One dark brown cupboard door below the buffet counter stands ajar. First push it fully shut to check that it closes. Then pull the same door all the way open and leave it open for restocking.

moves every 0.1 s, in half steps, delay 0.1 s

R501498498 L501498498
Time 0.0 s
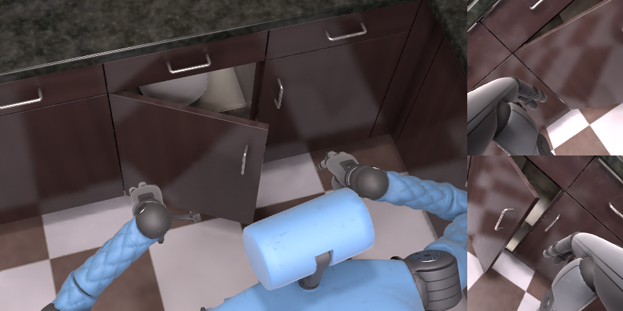C559 R581897466500600500472500596096t517487622i529606624m506607625r482607621e660880438 L476894443500600500528500404095t517513622i529394623m506393625r482393621e431884374

R496500501501504502500t500506502i499494501m500494500r501494500
R489506503502510507500t500511502i499489501m500488500r501488500e493504502
R482514503501516511500t500512501i499489501m500488500r501489500e491504504
R476518506502524515500t500512500i499488500m500488500r501489500e486506506
R469522506503528518500t500510500i499488500m500488500r501488500e481508509
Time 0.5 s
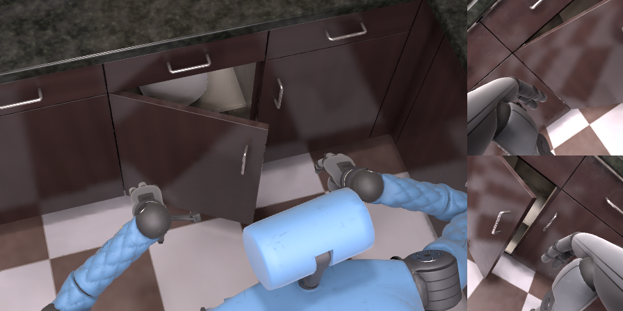C559 R577900467492600501484497599075t517501624i528592625m506593625r483593621e658881439 L476894443500600500528500404095t517513622i529394623m506393625r482393621e431884374

R465526505505530520500t500511500i499489500m500488500r501489500e478506512
R466526503505530520500t500512500i499489500m500488500r501488500e475504514
R466526501503530520500t500511500i499488500m500488500r501488500e473504515
R466526501503532520500t500510500i500495500m500495500r500495500e467506513 L501496498
R463526504505532520500t500502500i500495500m500495500r500495500e463500519
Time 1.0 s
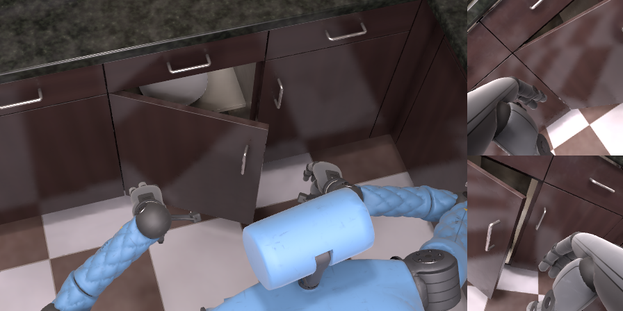C559 R567908469476597509515494599041t517517624i526575625m506575625r485576621e651883443 L476894443500600500528500404095t517513622i529394623m506393625r482393621e431884375

R463526506505532520500t500503500e463476535
R462528508503532520500t500503499i500496499m500498499e460458547
R463526512503532520500t501515497i499491498m500496499e452460545
R463526512505532520500t500503500i500499500m500499500e448472535
R465526513504532522500t500498501i500503501e445484526
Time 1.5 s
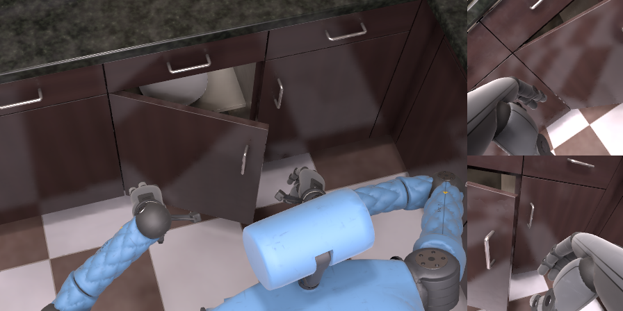C559 R556916472463590523544496589025t518527622i525567624m506571624r485573621e639875453 L476894443500600500528500404095t517513622i529394623m506393625r482393621e431884374

R465524513502532521500t499494501e445494518
R465524515503532520500m500501500e445504511
R464522517503530520500e446510507
R465522519503530520500e446506506
R467520522503532520500e446498506
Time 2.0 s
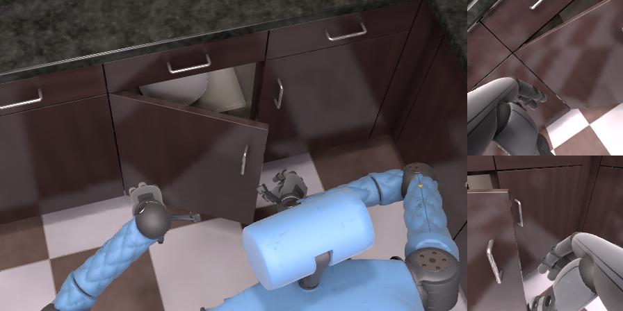C559 R547923477456582536567503574034t517521623i526572625m506572624r485573621e627875456 L476894443500600500528500404095t517513622i529394623m506393625r482393621e431884374

R468518524505532520500e446492507
R470518527505532520500e446490506
R471514529503532520500e449490504
R472510532503530520500e452494501
R476510533503528520500e457496498
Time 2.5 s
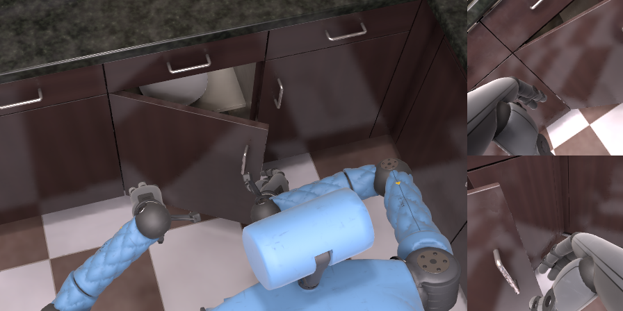C559 R537928487455571554586517549034t517521623i526572625m506572624r485573621e609873458 L476894443500600500528500404095t517513622i529394623m506393625r482393621e431884374

R480508534503526518500e459492499
R480504540502518513500e460480501
R479502552e465474505
R490498557501498502500e486478506
R508498559504490501500
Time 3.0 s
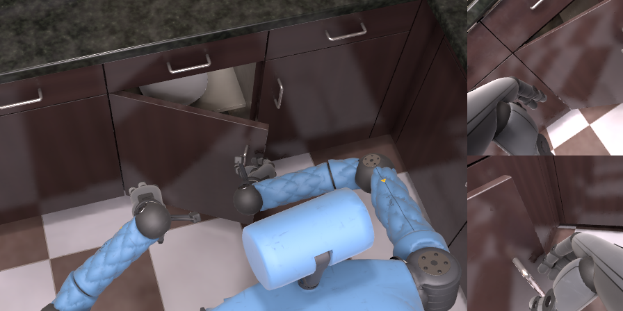C559 R532930498456566561589524538034t517521623i526572625m506572624r485573621e601869459 L476894443500600500528500404095t517513622i529394623m506393625r482393621e431884374

R521496566506484502500e528478512
R519496572505480504500e527470514
R516496575505478504500i500501500e526476510
R515498579507478504500
R511496580507478504500
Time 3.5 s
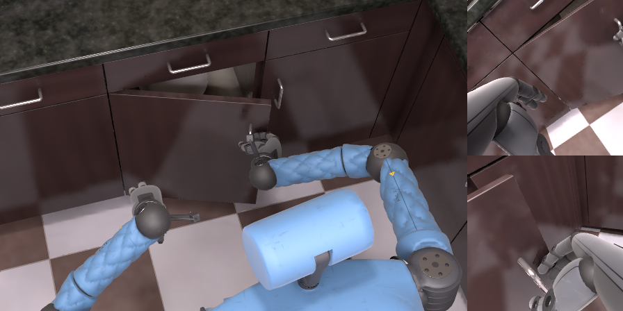C559 R535930518445562556581524553034t517521623i526572625m506572624r485573621e607862462 L476894443500600500528500404095t517513622i529394623m506393625r482393621e431884374

R506498581505478504500
R501498575505480505500
R500498566505482505500
R499496556505484504500
R496496545503486503500
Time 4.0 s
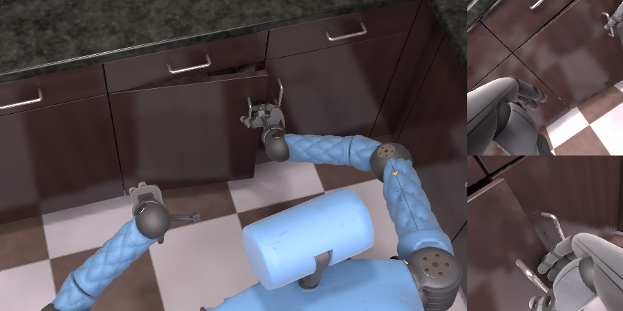C559 R536930538433557548569524568034t517521623i526572625m506572624r485573621e609862462 L476894443500600500528500404095t517513622i529394623m506393625r482393621e431884374

R495498534501490502500
R497498526501494502500
R498496514501496502500
R501496504
hold
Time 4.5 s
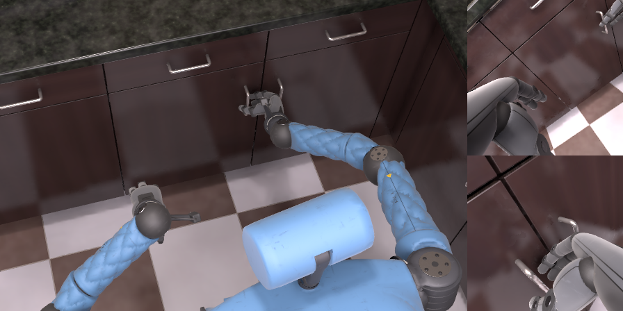C559 R535930546428555543563524574034t517521623i526572625m506572624r485573621e605864461 L476894443500600500528500404095t517513622i529394623m506393625r482393621e431884374

R501498496
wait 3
R504494495
R504492495
hold
hold
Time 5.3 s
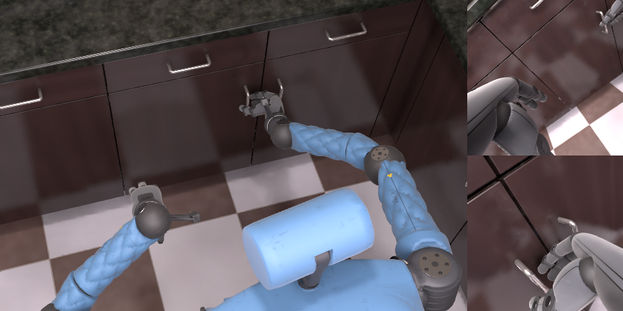C559 R535929546428555543563524574034t517521623i526572625m506572624r485573621e606864461 L476894443500600500528500404095t517513622i529394623m506393625r482393621e431884374

hold
R501498498t500505500i499495500m500496500r500495500
R498498499
R496496499i499494500m500496500r501494500
R496496501t500504500i499494500m500495500r501494500
R498496501i499494500r501494500
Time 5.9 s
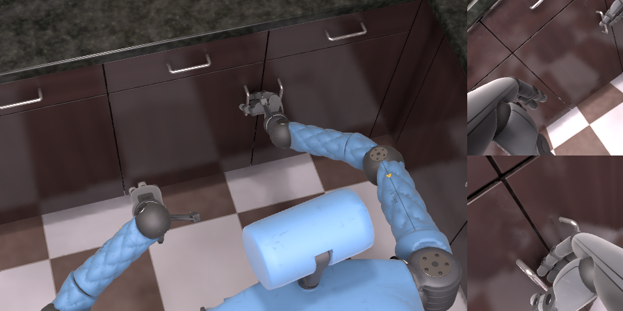C559 R534930546428555543563524574024t517526623i525566625m506568624r486567621e604864461 L476894443500600500528500404095t517513622i529394623m506393625r482393621e431884374

R496496501t500503500i499494500m500495500r501494500
R494496500502498501500t500504500i499494500m500495500r501494500
R496496501t500504500i499494499m500495500r501494500
R498496501t500504500i499493499m500501500r500499500
R494496498t500504500i499494500m500502500
